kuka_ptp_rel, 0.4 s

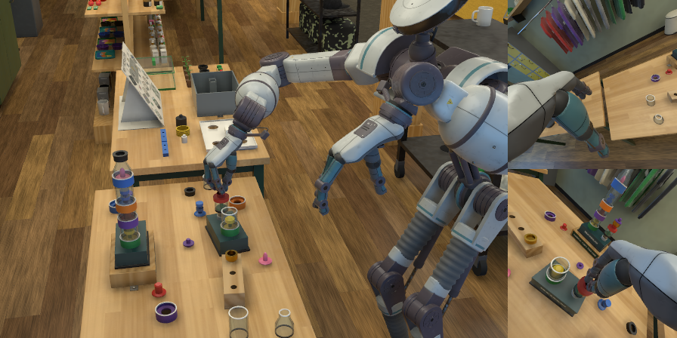R joints 79 67 -63 126 44 -70 58, 645 -266 164, 0 0 -100, 100 5 0, 0, tips 21 50 153, 34 64 154, 9 64 155. L joints 102 75 -44 110 77 -89 30, 662 458 503, 1 0 -100, -100 0 -1, 119, tips 22 14 152, 30 -130 154, 6 -130 154. Torso joints 450. Base. Camera 1311 1374 1123, -38 -81 -45, -90 43 -1

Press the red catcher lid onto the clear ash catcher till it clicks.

R: PTP_REL {A1 -0.49, A2 -0.24, A3 -1.70, A4 -1.03, A5 -1.57, A6 1.74, A7 0.59}
L: PTP_REL {A1 0.13, A2 -0.44, A3 -0.11, A4 -0.27, A5 -0.26, A6 -0.22, A7 0.00}
